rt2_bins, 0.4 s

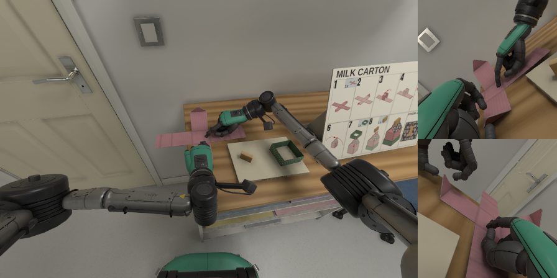R 568 -68 -11, 1 30 -95, -1 95 30, 0, tips 32 78 94, 29 110 121, 5 40 64, -10 38 59, -22 37 55. L 425 5 24, 46 6 -89, -88 -8 -47, 14, tips 17 -26 106, 17 -68 108, 6 -43 74, -10 -40 66, -21 -39 60. Base. Head -2 41. Camera 138 -3 450, 67 -2 -74, -3 -100 0

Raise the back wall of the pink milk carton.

0 128 128 128 128 128 128 255 128 128 128 128 128 128 128 128 128 128 128 128 128 128 128 130 128 123 128 128 128 225 128 126 128 128 130 128 128 128 128 128 128 128 128 128 128 128 128 128 128 128
